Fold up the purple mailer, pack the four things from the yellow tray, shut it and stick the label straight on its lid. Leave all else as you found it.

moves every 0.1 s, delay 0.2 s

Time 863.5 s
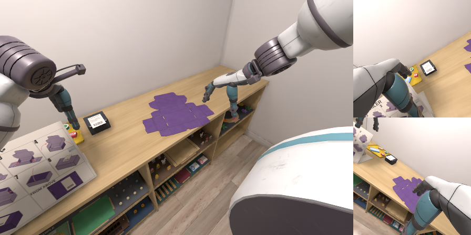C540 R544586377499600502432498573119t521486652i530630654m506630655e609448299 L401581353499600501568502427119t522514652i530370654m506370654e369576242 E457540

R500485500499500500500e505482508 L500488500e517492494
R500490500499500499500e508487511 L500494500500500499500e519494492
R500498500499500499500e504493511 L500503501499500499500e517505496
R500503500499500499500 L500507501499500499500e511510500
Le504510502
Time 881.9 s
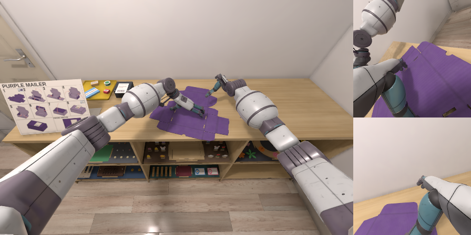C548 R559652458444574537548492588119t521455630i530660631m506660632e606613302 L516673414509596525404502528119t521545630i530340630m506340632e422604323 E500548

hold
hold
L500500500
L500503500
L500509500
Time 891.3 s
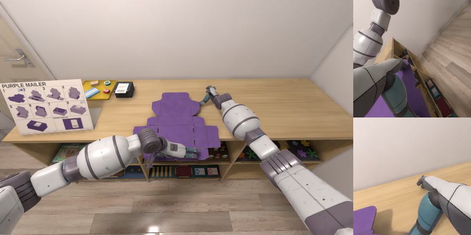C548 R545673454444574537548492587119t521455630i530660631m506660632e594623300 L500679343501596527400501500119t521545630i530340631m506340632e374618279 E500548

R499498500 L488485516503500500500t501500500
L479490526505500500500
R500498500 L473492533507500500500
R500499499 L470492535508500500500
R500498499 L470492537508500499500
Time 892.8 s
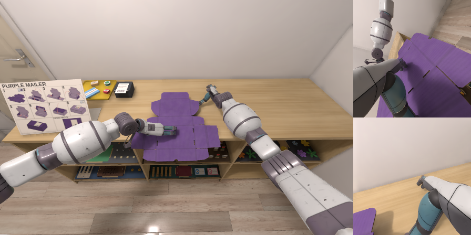C548 R545670453444574537548492587119t521455630i530660631m506660632e594623300 L470673378500584555400500500119t521545630i530340631m506340632e362606278 E500548

Li500503502
L499502501501499501500i500504503
Li500505503
hold
Li501506504
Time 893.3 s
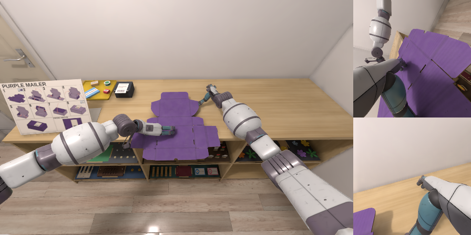C548 R545670453444574538548492587119t521456630i530660631m506660632e594623300 L468675380500582557400501500119t521545630i529338628m506340632e361606277 E500548

Rt501500499 L499505500
L499508500
L499510500i501506504
Rt501499499 L499510500i502506505
L499511500i503506505
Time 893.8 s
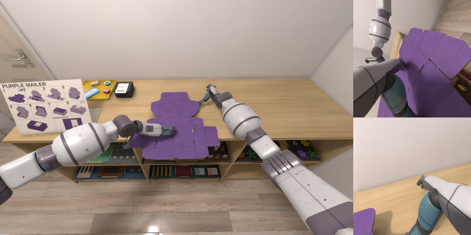C548 R545670453444574538548492587119t521456630i530660631m506660632e594623300 L468676380501582557400501500119t521545630i528339629m506340632e361606277 E500548

L499513501
Rt502498498 L499513501i505507506
L499513502499499503500t503499501i506507506
Rt502497498 L499512502t504499501i507508506
R500500502 Lt505499501i508508506
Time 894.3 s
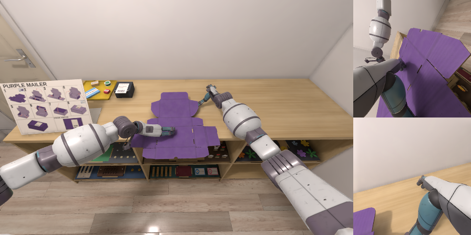C548 R545670454444573538548492587119t521457631i530660631m506660632e594623300 L468677380502582558400502500119t518545629i525339629m506340632e361606277 E500548

R499499502t501497498 Lt506499501
R492495502499499500500t501498498 L499514502t507499501i509509507
R486489501499497500500 L499516502i510509507
R483477498500496500500 L499517502t508499501i511509507
R486469492500495500500 L499518502t509499501i511510507
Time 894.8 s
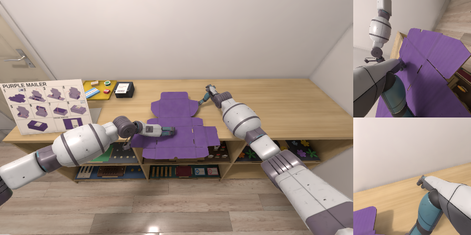C548 R542668453443574536546492588119t521455629i530660631m506660632e594623301 L468677380502582557400503500119t518545629i526339629m506340632e361606277 E500548

R487465487499494499500 L499519502i512510507
R488464483499494499500e523492496 Lt510499502i513511508
R488465478499493500500 Lt511498502
R490469474498493500500 Li514511508
R492472471498493500500t503498498 Lt512498502i514512508
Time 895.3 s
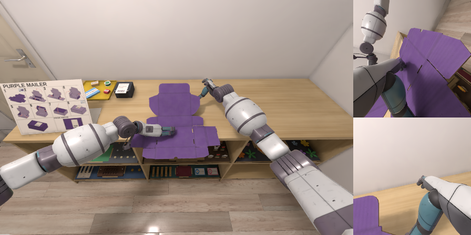C548 R535651444441574530536491593119t521456630i530660631m506660632e604620298 L468677380502582557400503499119t518545629i526339629m506340632e361606278 E500548

R493475468499493499500 Li515512509
R495481465499493499500 Lt512498502i515513509
R496486462499493500500e528494481 Lt512498502
R497492461499494500500 Lt513497502
R498498460499496500500 Li515514509
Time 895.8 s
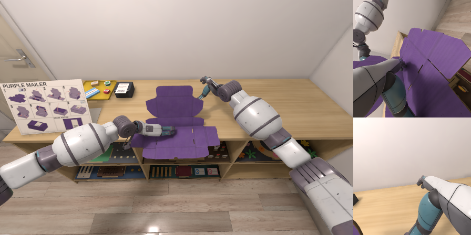C548 R532639427439576524526491596119t522456630i530660631m506660632e614619291 L469676381502582557400503499119t520545630i528339629m506340632e361606278 E500548

R499503460
R501505463
R501505471 L499520500t513497502
R500504481t500497498 Li514515509
R500503492499499500500e508496495 Lt513496502
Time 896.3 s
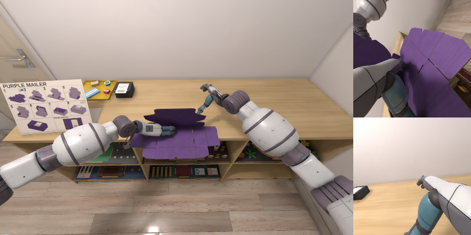C548 R532639404438576521522491597119t523456630i530660631m506660632e626621275 L469676381502582557400503499119t521545630i529339630m506340632e361606278 E500548

R500502501t499497497 Li514515509
R500500515t497498497
R499499528
R499497543t498499498
R500498552500502500500 Lt512495502i513516509
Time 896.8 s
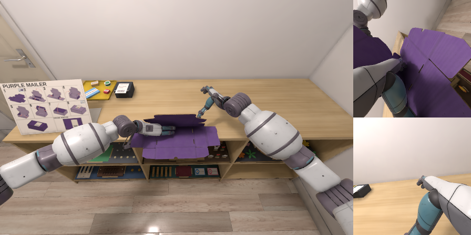C548 R532639404438576520522492597119t522455629i530660631m506660632e627620274 L469676381502582557400503499119t522546629i530339630m506340632e361606278 E500548

R502503556500504501500
R505509554500505501500e474497530 Lt511495502
R509516551500507500500t501499498e475498526
R511519545501508500500 Li512516510
R507516528 Lt510494502
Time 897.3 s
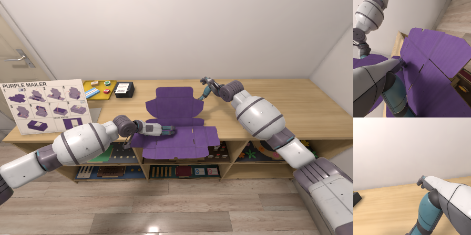C548 R533640430438575522526493596119t520455629i530660631m506660632e616618291 L469676381502582557400503499119t523545629i531339630m506340632e361606278 E500548

R503507512501503500500t502499499
R501501504 Li512517510
Rt501499500 Lt510495502
Li511518510
Lt509495502
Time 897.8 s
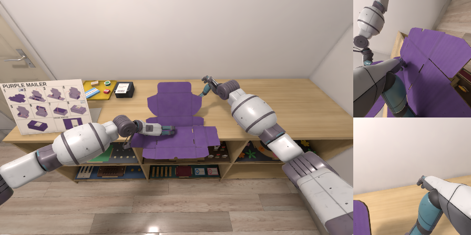C548 R536644439439575527532492594119t521456630i530660631m506660632e609618296 L468676381502582557400503499119t522545630i531339630m506340632e361606278 E500548

R500503504
R500504505
Li511518511
Li510519511
hold
hold
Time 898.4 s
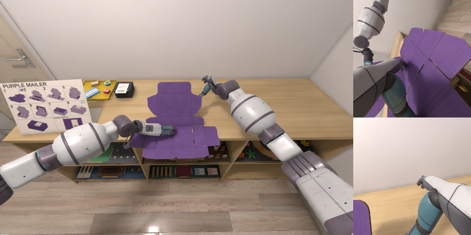C548 R536645440439575527532492594119t521455630i530660631m506660632e609618296 L469676381502582557400503499119t522545630i531339630m506340632e361606278 E500548

R514513514499502500500t501503502i500498503m500497503
R529522524500504500500t501507505i500494506m500494506 Lt509494503i510520511
R541522518501503500500t500509509i500491508m500491508
R543515500503500498500t500511509i500489509m500490509
R531505471507496493500t500511509i500489509m500489509e536500468
R511498446510492490500t500510507i500489509m500489509e542505451
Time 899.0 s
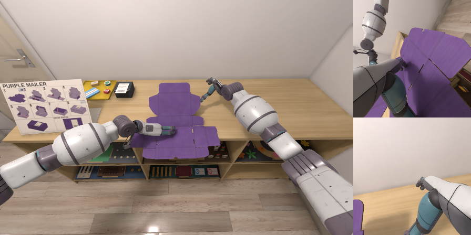C548 R550651444441575530535490593119t521464639i530651639m506651640e612617295 L469676381502582557400503499119t522545630i531339630m506340632e361606277 E500548

R498494433511490489500t500507504i500489508m500489508e541507443 Li509521511
R495493430512490488500t500504502i500488507m500489507e538505442
R494494430512490488500t500503501i500488506m500488506 Lt509494503
R493494431511489488500t500503502i500494503m500494503 Lt509494503i509521512
R494493431511489488500t500506503i500496502m500495502
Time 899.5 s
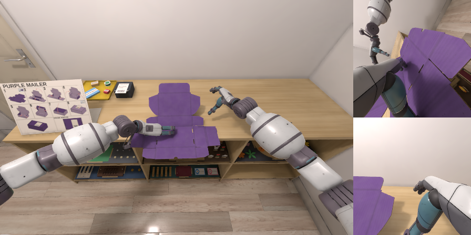C548 R553648411452579539515464592119t522476646i530633651m506634653e632620267 L469676381502582557400503499119t522545630i530340630m506340632e361606278 E500548

R493494431512489488500t500508505i500497502
R488499431513487487500t500506503
R482504433515485484500t500505503m500499500e518491449
R473513437519483481500i500501500m500499500e508498453 Li509522512
R466521442522481478500t500506502i500498501m500497500e497507457
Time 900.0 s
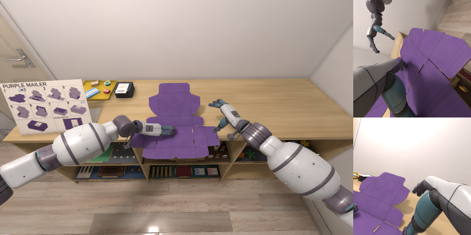C548 R548645375463579549485443580119t522485651i530628654m506629655e644617238 L469676381502582557400503499119t521545630i530340630m506340632e361606278 E500548

R460527445523479477500t500501500i500499500m500499500 L498522499
R458529448524479476500t500503501 Lt509493504
R457532449524479475500t500499500m500501500
R457532450524479475500i500501500
R457532450524479475500
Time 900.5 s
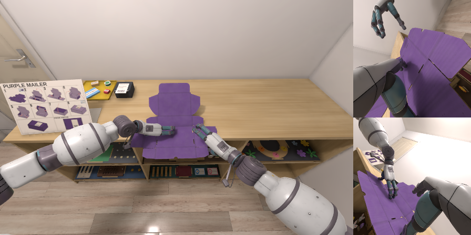C548 R531655349473568568439433543119t522488652i530627654m506627655e640622221 L469676381502582557400503499119t521545630i530340630m506340632e361606278 E500548

R457533453524479475500 Li510523512
R459535466524478476500
R461536482523479476500
R467536500520482478500
R474531514516485482500
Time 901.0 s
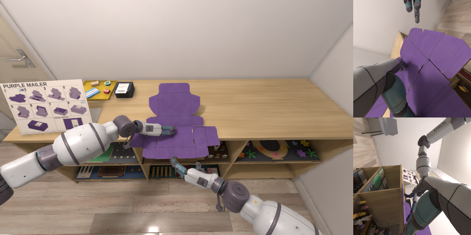C548 R509671326470545584408462488119t522488652i530628654m506628655e634627213 L469676381502582557400503499119t521545630i529340630m506340632e361606278 E500548

R485519521509490490500
R494507522 Li510524512
R498502515499499499500
hold
Li510524513
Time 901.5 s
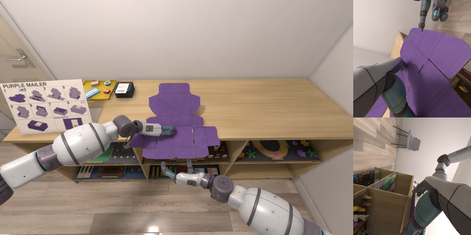C548 R500680332463534587407486466119t522488652i530628654m506628655e632629232 L469676381502582557400503499119t521545630i530340630m506340632e361606278 E500548

R500501502
R500499503
R498491505498500500500
R496482507497501499500
R496478509495501499500 Lt510492505
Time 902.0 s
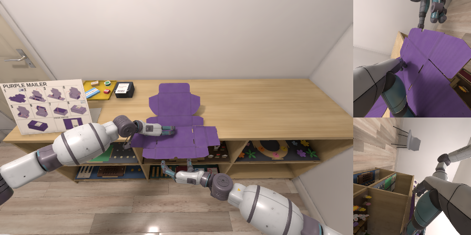C548 R500679333464535586407487466119t522488652i530628654m506628655e633628236 L469676381502582557400503499119t521545629i530340630m506340632e361606278 E500548

R498480508493501499500t498501500
R499480509492502499500e514467547 Li511525513
R498479513491502498500t494502500e510467547
R497479518490502497500t493502500e506466548
R498479524490502496500t491502500e502466548
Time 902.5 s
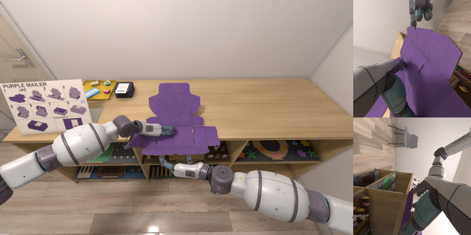C548 R499668335467544583405484472119t527487652i530628654m506628655e641614257 L469676381502582557400503499119t521545630i530340630m506340632e361606278 E500548

R498482529490502496500t489502500e499467548
R498488533490501497500t487502500e496467548
R498493537490500497500t486502499e493466547
R498500536491499498500t487502499e491469542
R498505532493499499500e490474535 Lt510491505
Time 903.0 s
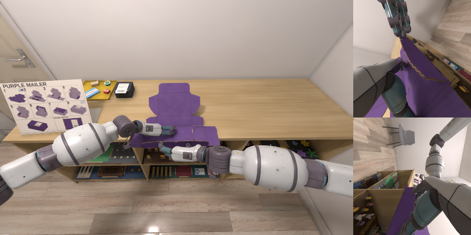C548 R498660348473560575404483479119t524488653i530628654m506628655e642599279 L469676381502582557400503499119t521545630i530340630m506340632e361606278 E500548

R499507522495499499500e493482524
R499505512t494501500e496490513
R499503499501499500500t497501500e501502498
R500500487505499500500t498501500e506513483 Li510526513
R501501476507498500500t504500501e509523470
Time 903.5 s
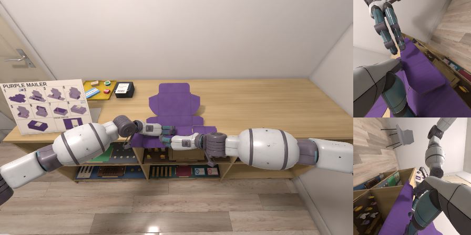C548 R498661357474567570403483481118t513489652i530628654m506628655e638589293 L469676381502582557400503499119t521545630i530340630m506340632e361606278 E500548

R501505470509498501500t507499501e509530460
R502510468510498502500t508499501e508534453 Lt511491505
R501515468510498503500t506501501e505535449
R502515470505502504500t504504501i500496500m500496500e503533449
R505511475499508505500t502507501i500493501m500493500e500530449
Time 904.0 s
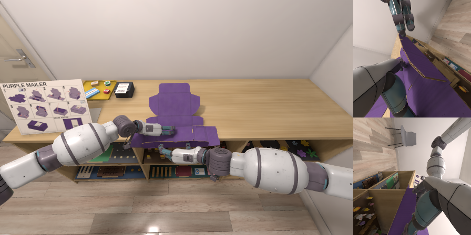C548 R498662342472556578404485476119t519488652i530628654m506628655e642600277 L469676381502582557400503499119t521545630i530340630m506340632e361606278 E500548

R508502482492516508500t500509500i500491500m500490500e498528450
R511488493486526512500t500510500i500491500m500490500e494527454
R514476502481533516500t500511500i500490500m500489500
R514471507479536517500t500511500i500490500m500489500
R513474511478536517500t500506500i500496500m500495500
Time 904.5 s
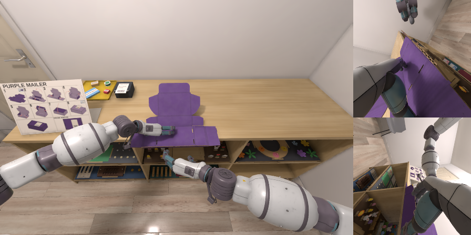C548 R503662332485562577405470506095t521501653i530615655m506616655e642615252 L469676381502582557400503499119t521545630i530340630m506340632e361606278 E500548

R508480517478536517500t500506500i500497500e465536493 Lt511490505
R503486523478536516500t500499500i500501500m500499500e453541503
R498491530478536516500t500501500i500497500m500496500e439546511 Li510527513
R496495533479535516500t500502500i500496500m500495500e432544516 Lt510491505
R495498532480533515500e431538519
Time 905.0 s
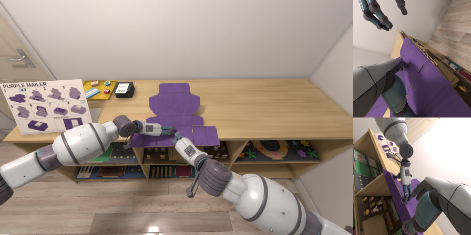C548 R509651340504589545450463578079t522509653i530608655m506608655e621636246 L469676381502582557400503499119t522544630i530340630m506340632e361606278 E500548

R495497528483529512500t500506500i500497500m500498500e437529519
R496498522487521509500t501517499i500490499m500494499
R497500515492513505500t500499500i500499500m500501500
R498501508496506502500t500495500i500502500m500502500
Rt499491500
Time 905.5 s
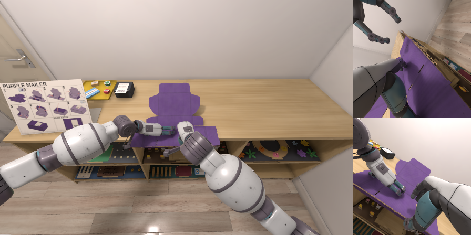C548 R507650350499598518496482598059t522521653i529599654m506601654e595649253 L469676381502582557400503499119t522544630i530340630m506340632e362606278 E500548

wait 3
Lt509492505
R500501503
hold
R499501503
Li510527513
hold
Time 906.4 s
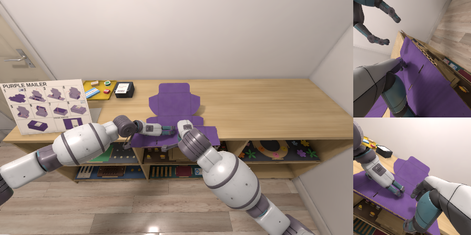C548 R507649350499598517497483598072t521512653i530604655m506605654e593649254 L469676381502582557400503499119t521544630i530340630m506340632e361606278 E500548

hold
L498519500
L498516500
L498514500
L497514500t508492504
L496515505
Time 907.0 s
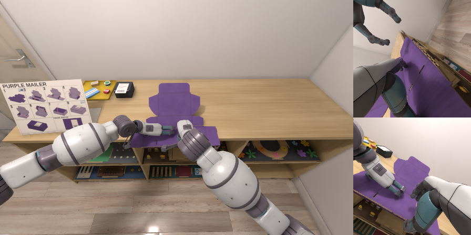C548 R507649350499598517497483598072t521512653i530604655m506605654e593649254 L469676381502582557400503499119t522543631i531342631m506340632e361606278 E500548

L496515511500501504500t506495503i508523511
L497515516t504496502i506522510
R500503503 L497515519500501505500t502496501
L497515516t500497501i504520509
L497515509t500498500i504518509
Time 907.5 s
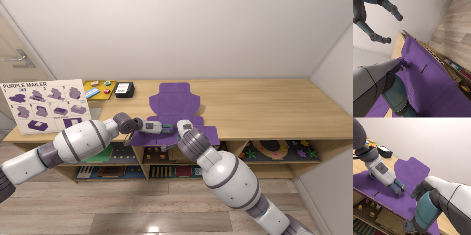C548 R507649350499598518497482598072t521512653i530604655m506605654e593649255 L469675385504582557400504501119t526542632i536345633m506340632e362605280 E500548

Lt500500499i504516508
Lt500501499i503514508
Lt500501498i503513507
Lt499502498i502512507
Lt499502497i502510506
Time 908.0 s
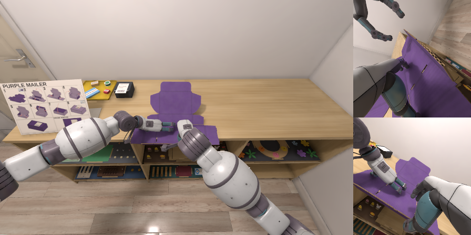C548 R507649350499598517497483598072t521512653i530604655m506605654e593649254 L469675387505582557400505501119t524541633i535346634m506340632e363605282 E500548

R500504503 L497513503t500503497i501509505
R497512507500502500500 Lt501503497i501508505
R493522513500503500500 Lt501504496i500507504
R490534515500503500500 L498513502i500506504
R491541516500503500500e491504496 Lt502504496i500505503
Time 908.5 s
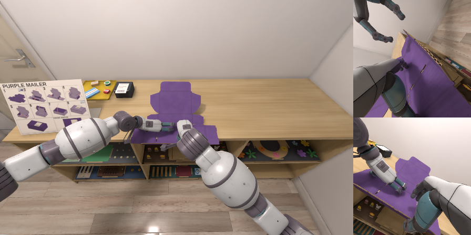C548 R506652352499598518499482598072t521512653i530604655m506605654e592650254 L469675387505582557400505502119t521542631i532345634m506340632e363605282 E500548

R495538516 L499512501500499505500i501505503
R499529516 L499512502i502504503
R500522513 Lt503503497
R500518508 L499512501t504503497i504503503
R500512504 Li505503502
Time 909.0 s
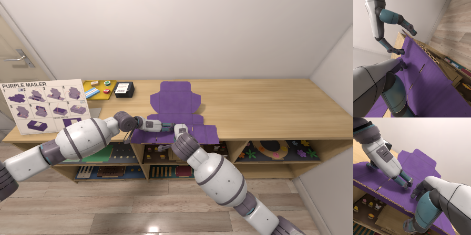C548 R503669360500598518502482598072t521512653i530604655m506605654e588651253 L469676387504582557400504502119t520544630i528344633m506340632e363605282 E500548

L499512501t504503497i506502502
hold
L499512500i507502502
L499512500i507502502
Lt505503498
R500501500 Li508501502
R501501499 Li509501502
Lt505502498i509501501
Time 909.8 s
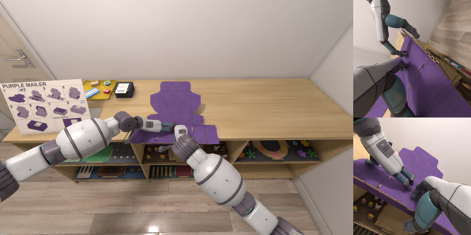C548 R503672361500598518502482598072t521512653i530604655m506605654e588652252 L469676387504582557400503502119t520545629i528342631m506340632e364605282 E500548

R500502500 Lt505502498
Li510502501
Lt505502498
R500502501
R500505501 Li510502502
R500507501
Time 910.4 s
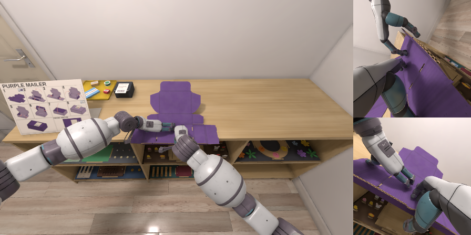C548 R503672360500598518502482598072t521512653i530604655m506605654e588652251 L469676387503582557400503501119t521545629i529341630m506340632e364606282 E500548

R500508501 Lt505501499i510501503
R500508502
R500510501m500500501 Li510502503
R500513501
R500515501 Li511503502
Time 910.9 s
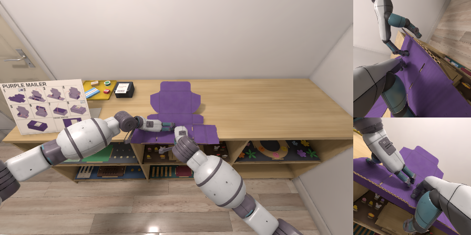C548 R503674361500598519502481598072t521512653i530604655m506604653e588652251 L468676387503582557400503501119t521545630i529340630m506340632e364606282 E500548

R500516501
Rm500500502
Ri501500500
Rm500500503
Lt506501499
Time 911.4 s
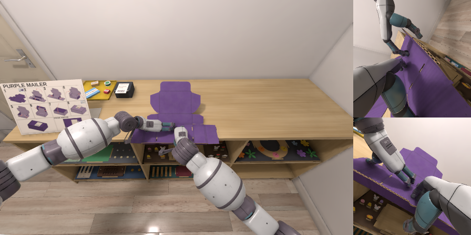C548 R503675361500598522502478598072t521512653i529604655m506605653e588652250 L468676388503582557400503500119t520545630i529340630m506340632e364606283 E500548

R500516502i501500500
R500518502 L499505498t507501499i512503503
R501519502m501500504 L499495496t506500499i511503502
R501520501 L496482495499500503500t502496503i502505505m500504504
R501521501 L491469495498498502500t498493507i496508507m500508507
L481463491491490499500t497490509i493509508m500510509
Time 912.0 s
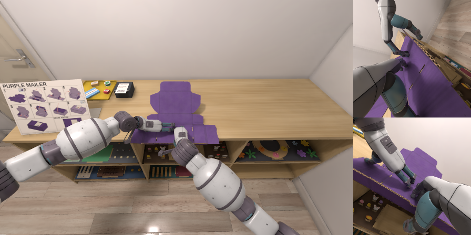C548 R503674361501597523502477597072t521512653i530604654m506604653e588652249 L468674386502583556400502500119t525544630i537341631m506340632e362604281 E500548

Rm501501505 L470468482481479496500t498489509i496511509m500511509
R500522501i499500500m500502505 L462472478474472493500t499489508i499511509m500511509
L460474480471468492500t500491506i500511509m500511509
R500523500m500503505 L463481490470467492500i500511508m500511508
L469489504469467492500t500496502i500512507m500511507
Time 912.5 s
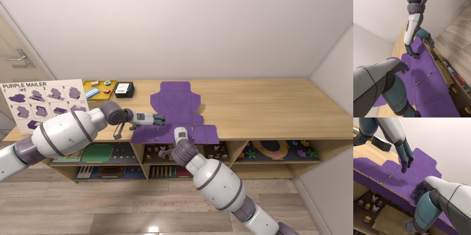C548 R503675361501597524502476597072t521512653i530604654m506603653e588652249 L456658377494593535404504474119t521531641i530354643m506354644e354597276 E500548

Rm501503505 L475496520469467491500t500497501m500511505
R501524502m501503505 L480501533470467491500t500496502i500508503m500506502
L482506540470467492500t500494504m500504501e522504532
L483509543470467492500t500492505i500503501e525504534
Rm501504505 L488516543477474494500i500498499
